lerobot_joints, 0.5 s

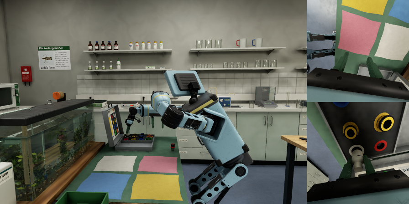R joints 119 32 -86 56 81 -77 24, 722 -297 77, 27 2 -96, -3 100 1, 32. L joints 142 48 -80 120 115 -104 -14, 400 199 254, 1 0 -100, 100 -1 1, 55. Torso joints 333. Base. Camera 313 1511 579, 9 -99 -12, -100 -9 -1
{"right_j1.pos": 119.3, "right_j2.pos": 31.6, "right_j3.pos": -85.7, "right_j4.pos": 56.3, "right_j5.pos": 80.8, "right_j6.pos": -76.7, "right_j7.pos": 23.8, "right_grip.pos": 29, "left_j1.pos": 142.2, "left_j2.pos": 48.3, "left_j3.pos": -79.7, "left_j4.pos": 120.5, "left_j5.pos": 114.6, "left_j6.pos": -103.9, "left_j7.pos": -13.8, "left_grip.pos": 50, "t1.pos": 333.5, "forward.pos": 0.0, "left.pos": 0.0, "turn_left.pos": 0.0}

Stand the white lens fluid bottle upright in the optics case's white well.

{"right_j1.pos": 118.7, "right_j2.pos": 31.7, "right_j3.pos": -85.6, "right_j4.pos": 56.3, "right_j5.pos": 80.6, "right_j6.pos": -76.2, "right_j7.pos": 23.7, "right_grip.pos": 16, "left_j1.pos": 142.2, "left_j2.pos": 48.3, "left_j3.pos": -79.7, "left_j4.pos": 120.5, "left_j5.pos": 114.6, "left_j6.pos": -103.9, "left_j7.pos": -13.8, "left_grip.pos": 50, "t1.pos": 333.5, "forward.pos": 0.0, "left.pos": -0.1, "turn_left.pos": 0.0}
